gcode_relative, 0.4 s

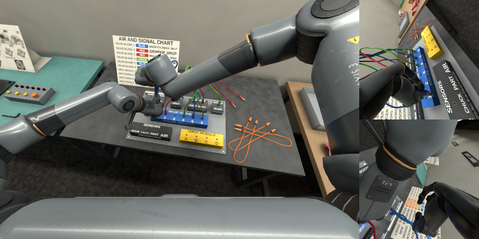R 586 122 280, 53 -18 -83, 33 94 0, 9, tips 17 28 108, 26 64 109, 6 44 74, -13 41 66. L 510 128 151, 34 21 -92, -23 96 13, 3, tips 13 -37 123, 24 -55 125, 6 -59 126, -13 -49 121. Base. Head 0 57. Camera 120 0 715, 54 0 -84, 0 -100 0

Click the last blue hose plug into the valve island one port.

T1 G91 G1 X0.3 Y0.3 Z0.9 A0.0 B0.0 C0.0 S9.7
T2 G91 G1 X0.0 Y0.0 Z0.0 A0.0 B0.0 C0.0 S0.0
T2 M100 (thumb) 0.4 -1.0 -0.9
T2 M100 (index) -0.1 0.9 -1.0
T2 M100 (middle) 0.0 0.9 -0.7
T2 M100 (ring) 0.0 1.1 -0.7
